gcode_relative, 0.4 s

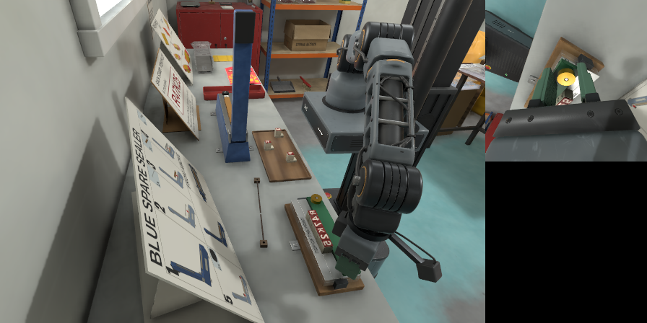R 270 584 59, 0 1 -100, 69 72 1, 34. Base. Camera 514 857 511, -9 -79 -61, -100 9 3

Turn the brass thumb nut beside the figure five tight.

G91 G1 X-0.1 Y-0.9 Z-0.6 A0.0 B-0.1 C48.5 S34.2
